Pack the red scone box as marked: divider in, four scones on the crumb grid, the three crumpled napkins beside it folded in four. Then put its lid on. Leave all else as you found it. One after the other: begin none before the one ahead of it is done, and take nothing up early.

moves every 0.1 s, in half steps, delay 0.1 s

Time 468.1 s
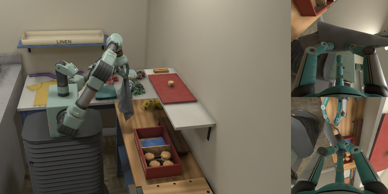C529 R474685653525596511590481462000t500496647i508502648m494506648e449644578 L476726667490517402548415480036t500526647i523487646m478487647e420716757

L505476480
L507482474
L511488473
L512494471
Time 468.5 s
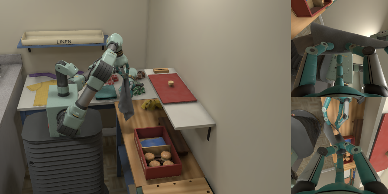C529 R474685653525596511590481462000t500496647i508502648m494506648e449644578 L477723664490517402548415480036t500526647i523487646m478487647e422714755

L514496473
L515500475
L515500479e521492487
L513500483e517494489
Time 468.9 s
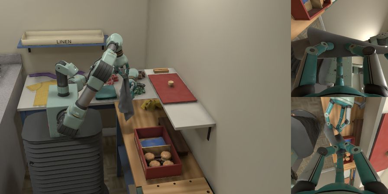C529 R474685653525596511590481462000t500496647i508502648m494506648e449644578 L480723660490517402548415480036t500526647i523487646m478487647e426714753

L509498489
hold
L502498496
hold
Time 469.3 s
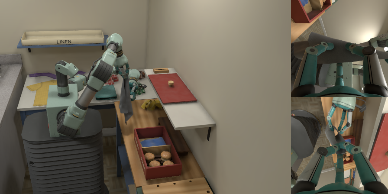C529 R474685653525596511590481462000t500496647i508502648m494506648e449644578 L482723659490517402548415480036t500526647i523487646m478487647e427713752

hold
hold
hold
hold
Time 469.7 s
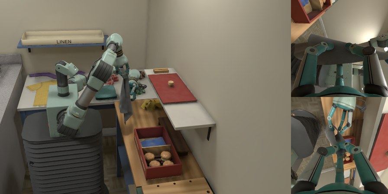C529 R474685653525596511590481462000t500496647i508502648m494506648e449644578 L482723659490517402548415480036t500526647i523487646m478487647e427713752

hold
hold
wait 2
L498502498
L498506498
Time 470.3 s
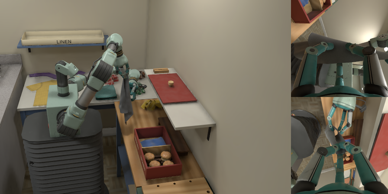C529 R474685653525596511590481462000t500496647i508502648m494506648e449644578 L482723659490517402548415480036t500526647i523487646m478487647e427713752

L496512498
L496518498
L496522498
L498526498
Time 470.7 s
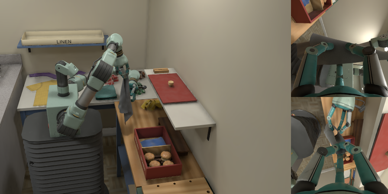C529 R474685653525596511590481462000t500496647i508502648m494506648e449644578 L482726659490517402548415480036t500526647i523487646m478487647e427715752

L498526498
L500526498
L500526498
L500526498
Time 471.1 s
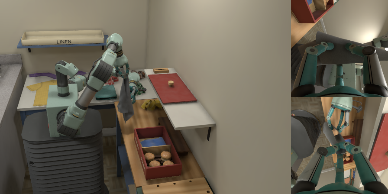C529 R474685653525596511590481462000t500496647i508502648m494506648e449644578 L482730659490517402548415480036t500526647i523487646m478487647e427717753

L500526498
L500522498
L500516498
L498510498
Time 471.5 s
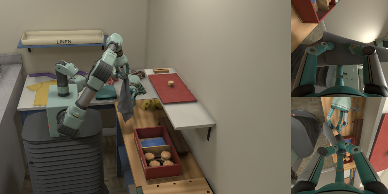C529 R474685653525596511590481462000t500496647i508502648m494506648e449644578 L482735659490517402548415480036t500526647i523487646m478487647e428720752

L498506498
hold
hold
hold
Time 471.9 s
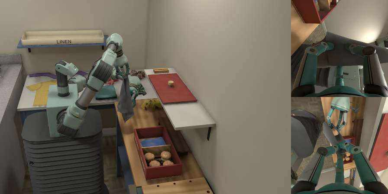C529 R474685653525596511590481462000t500496647i508502648m494506648e449644578 L482737659490517402548415480036t500526647i523487646m478487647e428721752

hold
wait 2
L494496498t500495500i496502500m504502500
L490498501
L488498503t500495500i496502500m504502500
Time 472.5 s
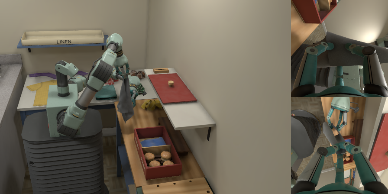C529 R474685653525596511590481462000t500496647i508502648m494506648e449644578 L482737659490517402548415480034t500525647i522487647m478488647e428721752

L490498503t500495500i496503500m504503500
L490498503t500495500i496503500m504503500
L490498503t500495500i496503500m504503500
L490498503t500495500i496502500m505502500
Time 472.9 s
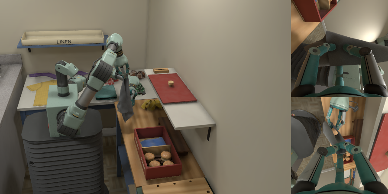C529 R474685653525596511590481462000t500496647i508502648m494506648e449644578 L480737660490517402548415480020t500518647i516491647m484491647e426721754

L490498503t500495500i495502500m505502500
L492498500t500495500i495502500m505502500
L492500500t500495500i495503500m505503500
L492500500t500495500i495503500m505503500
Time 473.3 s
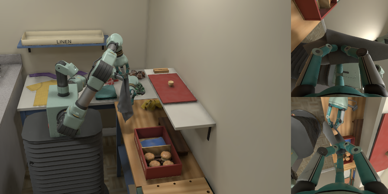C529 R474685653525596511590481462000t500496647i508502648m494506648e449644578 L479737661490517402548415480010t500512647i512493647m489493647e425721754

L492500500t500495500i495503500m505503500
L494498500t500495500i495503500m505503500
Lt500494499i495503499m506504499
Lt500493499i493504499
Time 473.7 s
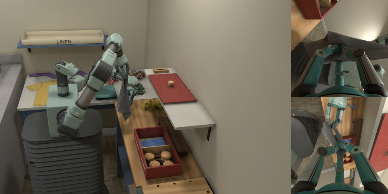C529 R474685653525596511590481462000t500496647i508502648m494506648e449644578 L478737661490517402548415480002t500508648i508496648m492495649e424721755

L500498498t500497498m503502497
Lt500492496i492504496m509506495
Lt500484491i482510487m521513487
Lt500477486i474515478m530517478
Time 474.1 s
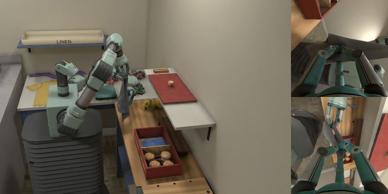C529 R474685653525596511590481462000t500496647i508502648m494506648e449644578 L478737662490517402548415480000t500507648i506497649m491495649e424721755

Lt500474484i471516475m533519474
hold
Li471514476
hold
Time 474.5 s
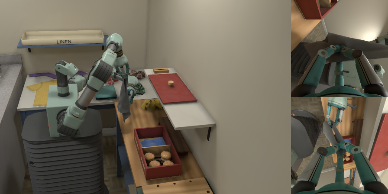C529 R474685653525596511590481462000t500496647i508502648m494506648e449644578 L478737662490517402548415480000t500507648i506499648m491495649e424721755

hold
hold
hold
hold
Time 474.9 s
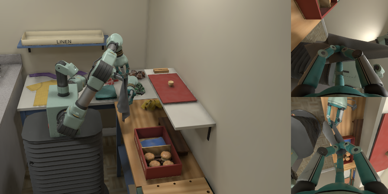C529 R474685653525596511590481462000t500496647i508502648m494506648e449644578 L478737662490517402548415480000t500507648i506499648m491495649e424721755

hold
hold
hold
hold
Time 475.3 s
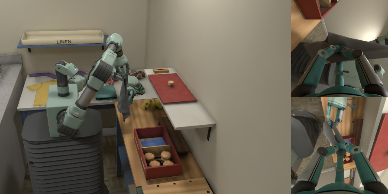C529 R474685653525596511590481462000t500496647i508502648m494506648e449644578 L478737662490517402548415480000t500507648i506499648m492495649e424721755

hold
hold
hold
hold
